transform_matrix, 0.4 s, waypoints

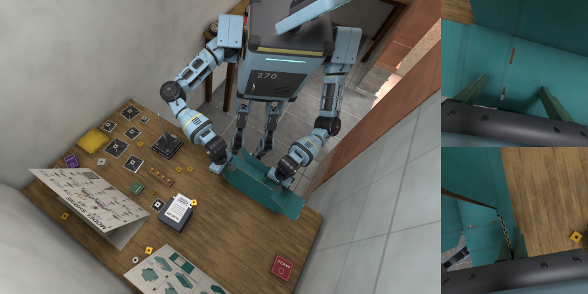R 516 -216 122, 18 27 -95, 85 -52 1, 2. L 526 34 16, 17 -10 -98, -51 -86 0, 98. Base. Camera 945 -275 1116, -50 2 -86, -5 100 6
right matrix: 0.490 0.854 0.175 0.516 0.811 -0.520 0.269 -0.216 0.321 0.010 -0.947 0.122; gripper: 0.002
left matrix: 0.841 -0.515 0.168 0.526 -0.504 -0.857 -0.103 0.034 0.197 0.002 -0.980 0.016; gripper: 0.098
base: 0.000 0.000 0.000

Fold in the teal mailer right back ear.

right matrix: 0.516 0.854 0.073 0.492 0.799 -0.510 0.317 -0.199 0.308 -0.105 -0.945 0.130; gripper: 0.000
left matrix: 0.846 -0.507 0.161 0.526 -0.495 -0.862 -0.112 0.035 0.196 0.015 -0.981 0.001
